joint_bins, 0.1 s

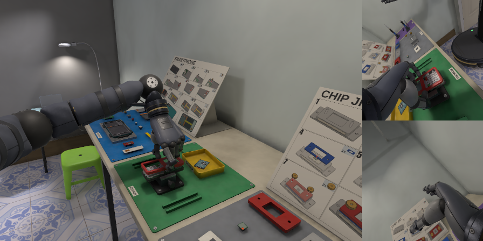R joints 39 45 -41 133 -19 -42 142, 531 -84 284, 52 85 9, 76 -51 41, 96, tips 15 -12 123, 21 106 124, 4 106 125, -13 107 122, -28 104 102. L joints 28 75 -12 74 110 -99 -81, 432 521 50, 0 0 -100, -24 97 0, 27, tips 16 -18 107, 16 -76 107, 6 -45 65, -10 -42 58, -21 -41 52. Torso joints 556. Camera 314 -10 406, 28 88 -38, 95 -30 1

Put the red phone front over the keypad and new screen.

128 128 128 128 128 128 128 255 128 128 128 128 128 128 128 128 128 128 128 128 128 128 128 119 131 132 130 132 135 125 32 128 128 128 128 128 128 128 128 128 128 128 128 128 128 128 128
